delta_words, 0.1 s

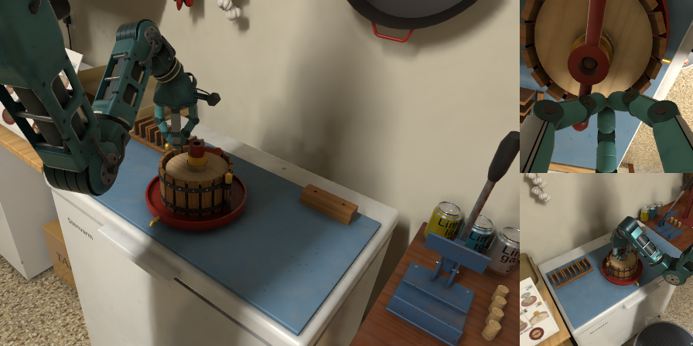R -154 431 782, 0 100 0, -77 0 -63, 4, tips 0 -9 152, 9 5 153, -9 5 152. Base. Camera 611, 5 54 84, 100 -8 0

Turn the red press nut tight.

R down 2 away 2 tipaway 0 open 4t500493503i500500501m500500500 B500500500
